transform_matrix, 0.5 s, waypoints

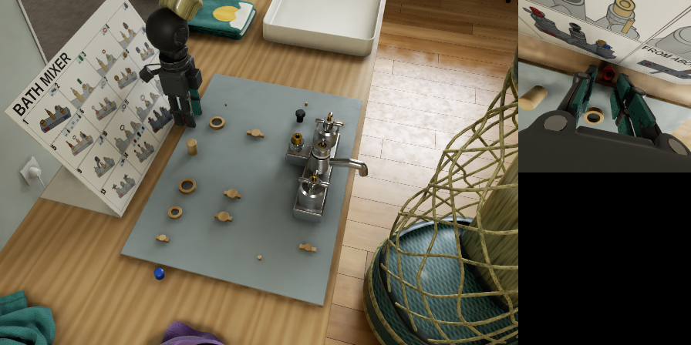R 777 -358 31, -6 3 -100, -52 -85 1, 32. Camera 845 462 797, -18 -60 -78, -96 29 0
matrix: 0.852 -0.520 -0.058 0.777 -0.519 -0.854 0.029 -0.358 -0.064 0.005 -0.998 0.031; gripper: 0.032

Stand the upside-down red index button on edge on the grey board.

matrix: 0.852 -0.521 -0.057 0.777 -0.520 -0.854 0.029 -0.358 -0.064 0.005 -0.998 0.031; gripper: 0.000
